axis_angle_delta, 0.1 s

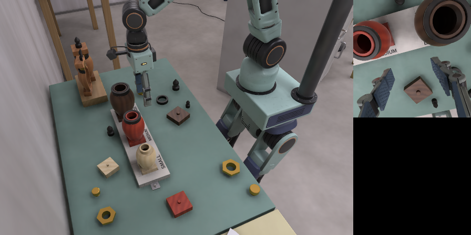R 448 -74 1056, 0 1 -100, 0 -100 -1, 69. Base. Camera 633 652 1673, -28 -65 -70, -92 40 0

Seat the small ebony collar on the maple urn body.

position: -3.1 -3.1 -2.4; rotation: -0.69 0.71 -0.12 0.3
